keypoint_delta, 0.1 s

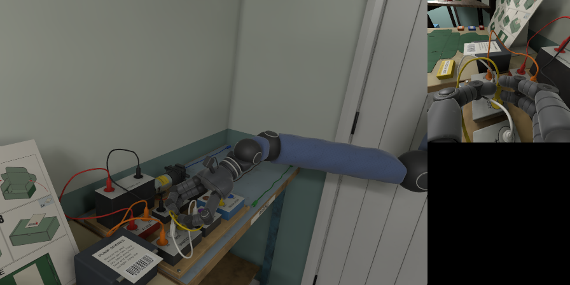R -58 411 598, -67 50 -55, -64 0 77, 3, tips 0 -15 158, 15 9 160, -15 13 160. Base. Camera 1304, 3 33 94, 100 -8 0

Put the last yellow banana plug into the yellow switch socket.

R499503499496500504502500497t500506497i500495497m500495498 B500500500
